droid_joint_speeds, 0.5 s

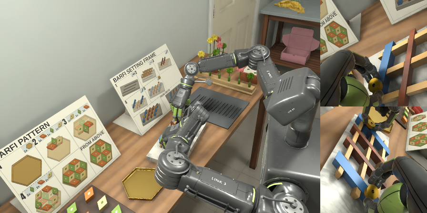R joints -48 117 44 94 139 -60 -61, 459 -303 68, -1 0 -100, 31 95 -1, 25, tips 16 30 122, 23 71 125, 6 69 124, -10 40 65, -21 39 59. L joints 104 1 -95 98 67 -90 99, 443 -101 66, 0 1 -100, -100 -2 0, 20, tips 15 -31 122, 23 -66 124, 6 -66 123, -10 -40 64, -21 -39 57. Torso joints 274. Base. Camera 158 746 932, 29 -75 -59, -95 -32 -7

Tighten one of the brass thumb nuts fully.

[0.06, -0.02, -0.04, 0.06, -0.07, 0.08, 0.15, 0.63, -0.002, -0.019, 0.005, 0.000, 0.002, 0.001, 0.000, 0.005, 0.002, 0.000, 0.000, 0.000, 0.000, 0.000, 0.000, -0.04, -0.42, 0.00, -0.60, 0.28, -0.66, 0.93, 0.61, -0.002, 0.033, 0.011, 0.001, -0.014, 0.003, 0.001, -0.015, 0.006, 0.000, 0.000, 0.002, -0.001, 0.001, 0.003, 0.001, 0.000, 0.000, 0.000]
